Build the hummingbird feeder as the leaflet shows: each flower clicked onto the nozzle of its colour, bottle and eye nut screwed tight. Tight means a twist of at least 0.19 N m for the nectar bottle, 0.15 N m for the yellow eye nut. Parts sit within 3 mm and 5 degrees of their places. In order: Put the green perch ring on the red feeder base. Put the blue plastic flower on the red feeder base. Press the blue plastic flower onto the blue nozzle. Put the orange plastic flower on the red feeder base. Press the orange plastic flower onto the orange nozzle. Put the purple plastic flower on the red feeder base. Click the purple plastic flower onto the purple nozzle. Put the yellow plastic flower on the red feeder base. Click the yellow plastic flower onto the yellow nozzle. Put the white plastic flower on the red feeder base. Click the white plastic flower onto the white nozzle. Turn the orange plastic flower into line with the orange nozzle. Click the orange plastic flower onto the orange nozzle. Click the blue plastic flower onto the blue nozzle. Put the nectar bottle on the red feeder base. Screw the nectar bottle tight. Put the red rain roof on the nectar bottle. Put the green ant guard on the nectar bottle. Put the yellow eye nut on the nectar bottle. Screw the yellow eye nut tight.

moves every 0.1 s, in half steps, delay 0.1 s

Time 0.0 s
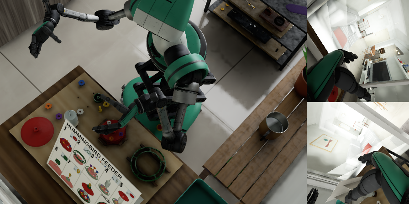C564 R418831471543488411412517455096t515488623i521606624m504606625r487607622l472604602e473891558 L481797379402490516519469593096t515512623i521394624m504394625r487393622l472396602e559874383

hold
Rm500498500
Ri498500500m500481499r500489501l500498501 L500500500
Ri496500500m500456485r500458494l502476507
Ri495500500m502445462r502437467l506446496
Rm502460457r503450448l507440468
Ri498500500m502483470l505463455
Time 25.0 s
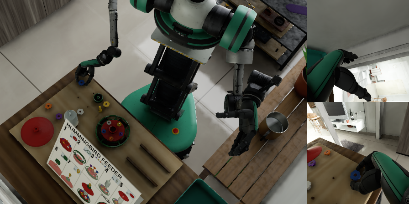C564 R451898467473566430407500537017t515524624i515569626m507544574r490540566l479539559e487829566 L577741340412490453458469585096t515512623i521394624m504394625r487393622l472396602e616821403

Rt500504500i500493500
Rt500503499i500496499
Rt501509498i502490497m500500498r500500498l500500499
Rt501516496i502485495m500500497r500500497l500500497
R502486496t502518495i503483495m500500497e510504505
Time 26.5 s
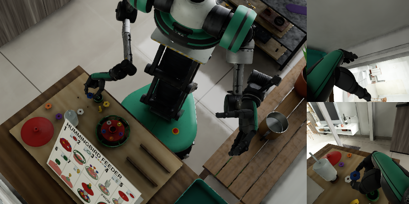C564 R467875433460567437416500554015t515525624i515566625m507545564r490541557l479541552e505853534 L577741340412490453458469585096t515512623i521394624m504394625r487393622l472396602e616821403

R550506398498514500500e531516374
R548518402498514500500e530506380
R545530406500514500500t501510498r499501499e538496385
R543536416500512500500t501512497i502489497e538488397
R539532430500510500500t501513497i502488497m500500499e519480413
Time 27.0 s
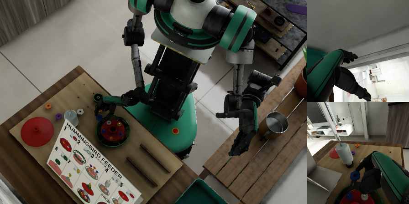C564 R479881408452567443423500564015t515525624i515566625m507545564r490542557l478541552e514854503 L577741340412490453458469585096t515512623i521394624m504394625r487393622l472396602e616820403

R525524454500506498500t501515496i502486496l500501499e500482440
R510512481500502498500t501517496i502484495r500501499e495492473
Rt502518496i503483495
Rt501513497i502488497
Rt500508498i501492498
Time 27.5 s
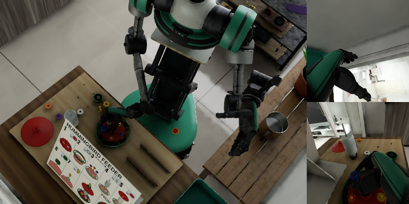C564 R482884402451567444425501567015t515526624i515566626m507545563r490543556l478542551e514852495 L577741340412490453458469585096t515512623i521394624m504394625r487393622l472396602e616821403

hold
Rr500500501l500499501
R498502500m500500501
hold
hold
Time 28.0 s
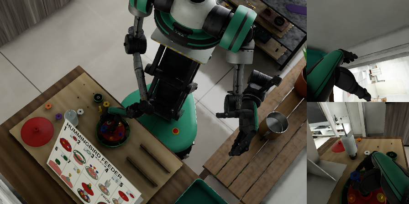C564 R482884402451567444425501567015t515525624i515566625m507545563r490543557l478541552e514852495 L577741340412490453458469585096t515512623i521394624m504394625r487393622l472396602e616821403

hold
hold
R500512500500500502500e492498495
R498524500498500504500e490498495
R498526500498500504500
R500522500
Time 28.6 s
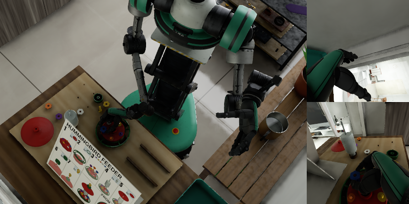C564 R482888402450565444425500567015t515525624i515566625m507545564r490543557l478541552e513852494 L577741340412490453458469585096t515512623i521394624m504394625r487393622l472396602e616821403

hold
R500504502
hold
R500500500
Rt501507499i501494499
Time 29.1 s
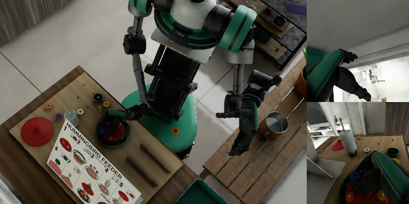C564 R482890402450565443425500567015t515525624i515566625m507545564r490543557l478541552e513852494 L577741340412490453458469585096t515512623i521394624m504394625r487393622l472396602e616821403

Rt500502500i500498500
Rt500499500i500501500
Rt500499500i500501500
Rt500498500i500502500
Rt500498500i500502500
Rt500496500i500503500
Rt500498500i500504500m500499503r500499502l500500501
Rm500499506r500498506
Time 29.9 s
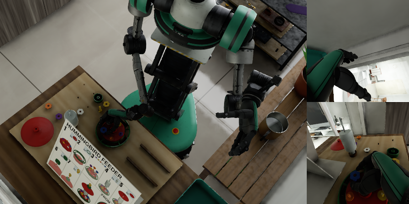C564 R482890402450565444425500567022t515521624i515571626m507545564r490543557l478541552e513852494 L577741340412490453458469585096t515512623i521394624m504394625r487393622l472396602e616821403

Rt500501500i500501500m500499507r500499504l501498505
Rm499500506r500500504l501499503
R500496500m499500504r500500502
R500492500r500500502l500500502
R500486498498498498500m500500502r500500502
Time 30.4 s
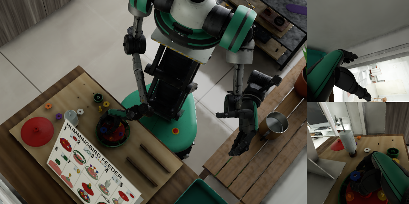C564 R482889401450565443425500567022t515521624i515573626m506544573r490541563l478540556e513852494 L577741340412490453458469585096t515512623i521394624m504394625r487393622l472396602e616821403

R504482496497494494500
R517484488495488491500l501500502
R526490480495488489500r500499501
R520502484497492494500
R507512491r500499501l500499501
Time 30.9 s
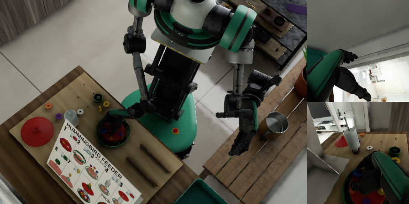C564 R486886398458566438421507561022t515521624i515573626m506544574r490541565l479540559e513852496 L577741340412490453458469585096t515512623i521394624m504394625r487393622l472396602e616821403

R498520496
R496526496
R496524496
R498520496i498500500
R500504498
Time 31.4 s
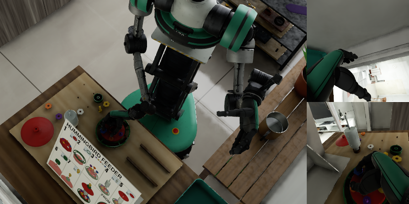C564 R486887398457565437421506561021t515521624i517572625m506544574r490540566l478539560e514852495 L578741341412490453458469586096t515512623i521394624m504394625r487393622l472396602e616821403

R500490504i497501500
R487492513504506500500
R476500520505512507500
R480514518507512507500e493496489
R489524511505510507500i501500500e490492483
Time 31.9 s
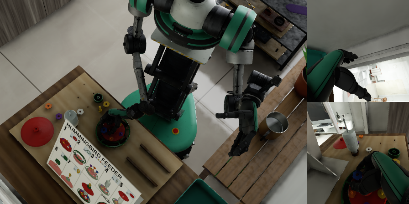C564 R482888401452567443424502565022t515521624i514572625m506544574r490540566l478539560e513852495 L577741340412490453458469585096t515512623i521394624m504394625r487393622l472396602e616821403

R496518504504506504500e491494487
hold
hold
R500498500
hold
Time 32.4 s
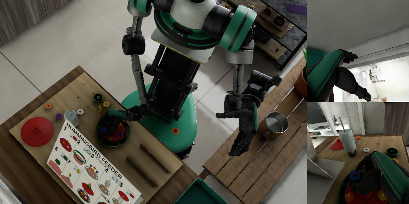C564 R482890401449567445426499567022t515521624i515572626m506544574r490540566l478539560e512851493 L577741340412490453458469585096t515512623i521394624m504394625r487393622l472396602e616821403

hold
Rt500505500i499495500
hold
Rt500505500i500494500
Rt500499500i500494500
